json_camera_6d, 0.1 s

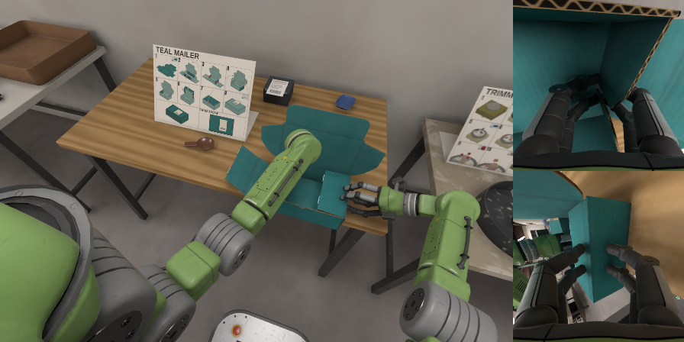R 287 86 750, -74 -2 67, 50 65 57, 30, tips 18 -26 148, 18 20 147, -18 20 146, -18 -28 148. L 65 53 841, -22 45 87, -91 -41 -1, 0, tips 18 9 147, 18 -4 144, -18 -4 144, -18 10 147. Base. Camera 1501, 0 -60 -80
{"right": {"position": [0.287, 0.086, 0.750], "rotation": [0.440, -0.762, 0.474, 0.501, 0.647, 0.575], "gripper": 0.030, "thumb": [0.018, -0.026, 0.148], "index": [0.018, 0.020, 0.147], "middle": [-0.018, 0.020, 0.146], "ring": [-0.018, -0.028, 0.148]}, "left": {"position": [0.065, 0.053, 0.841], "rotation": [-0.349, 0.791, -0.502, -0.912, -0.411, -0.013], "gripper": 0.000, "thumb": [0.018, 0.009, 0.147], "index": [0.018, -0.004, 0.144], "middle": [-0.018, -0.004, 0.144], "ring": [-0.018, 0.010, 0.147]}, "base": [0.000, 0.000, 0.000]}

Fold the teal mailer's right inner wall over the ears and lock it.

{"right": {"position": [0.284, 0.091, 0.756], "rotation": [0.439, -0.760, 0.479, 0.517, 0.649, 0.558], "gripper": 0.028, "thumb": [0.018, -0.024, 0.147], "index": [0.018, 0.022, 0.147], "middle": [-0.018, 0.022, 0.146], "ring": [-0.018, -0.013, 0.145]}, "left": {"position": [0.063, 0.060, 0.848], "rotation": [-0.352, 0.785, -0.510, -0.910, -0.414, -0.010], "gripper": 0.000, "thumb": [0.018, -0.007, 0.139], "index": [0.018, 0.013, 0.135], "middle": [-0.018, 0.014, 0.135], "ring": [-0.018, -0.015, 0.134]}, "base": [0.000, 0.000, 0.000]}
